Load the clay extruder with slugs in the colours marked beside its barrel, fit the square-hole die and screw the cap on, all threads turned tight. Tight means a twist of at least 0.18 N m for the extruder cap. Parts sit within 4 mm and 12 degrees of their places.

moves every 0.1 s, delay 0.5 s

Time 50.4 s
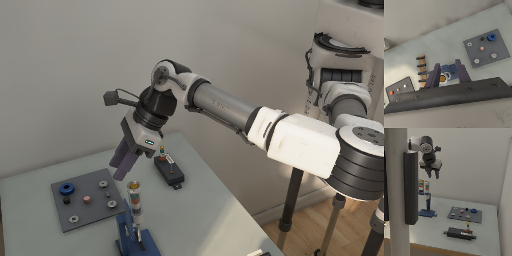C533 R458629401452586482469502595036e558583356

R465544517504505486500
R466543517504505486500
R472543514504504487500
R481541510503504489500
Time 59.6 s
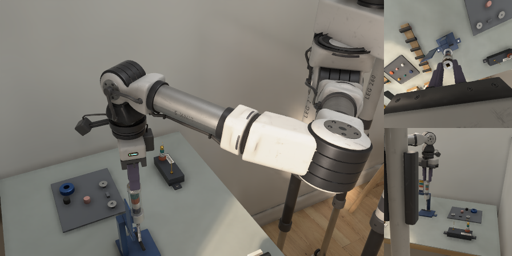C533 R473632395500600500475500597023e555583357

hold
hold
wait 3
R500500500500500500512
hold
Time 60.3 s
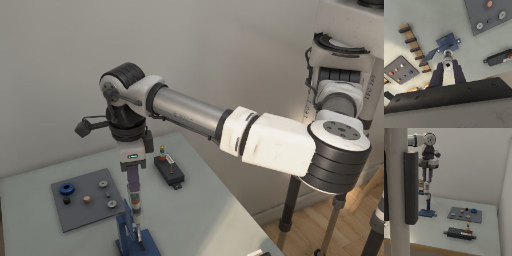C533 R473633395500600500475500597023e555583357

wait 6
R500497500
R500494500
R500493500
R500495500
hold
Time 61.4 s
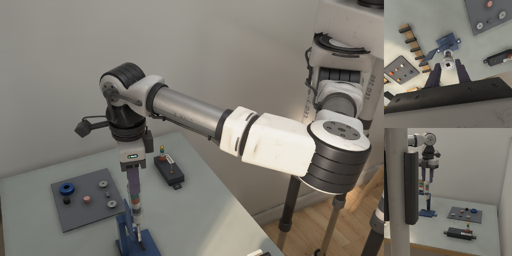C533 R473633395500600500475500597035e555583357

hold
hold
hold
hold
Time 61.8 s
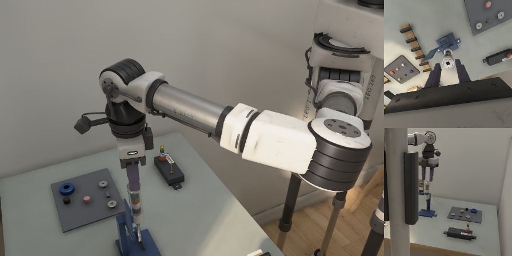C533 R473630395500600500475500597035e555582357

R498489502500498500518
R494480506500495500500
R481482517500492500500
R468494528501489500500
R459508535501488500500
R458516536500487500500
R460523535500487500500
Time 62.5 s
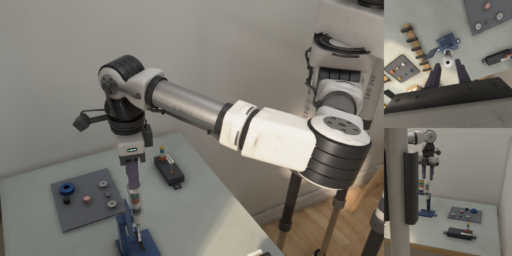C533 R472628396500600500473500596035e554581357

R461527533500487501500
R463531532500487501500
R463533531500487501500
R464534531500487500500
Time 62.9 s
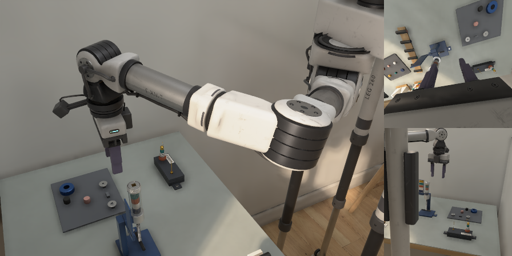C533 R457628409500600500457500590053e537578367

R464534531500487500500
R464535531501487501500
R464535530501487501500
R464535530500487501500
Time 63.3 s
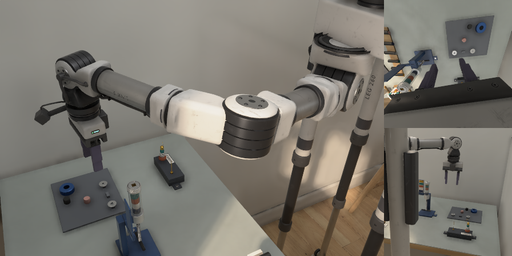C533 R442639422500600500441500581053e522583379

R466535530500487500500
R472536524500488501500
R480537516500490501500
R489534508500491501500
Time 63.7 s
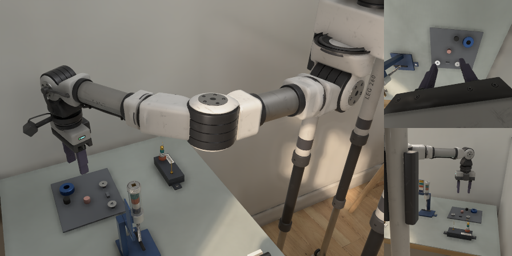C533 R428653434500600501427500569053e509591394

R495529504500493500500
R498519501
R500511500
R500504499
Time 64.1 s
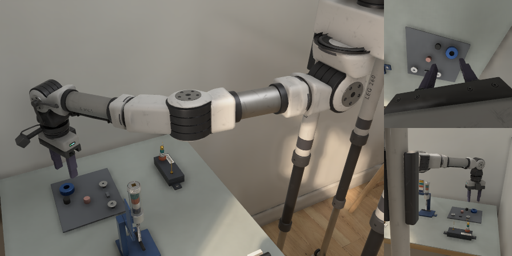C533 R417667444500600500417500556053e501599412

R500502500
R499501500
hold
hold
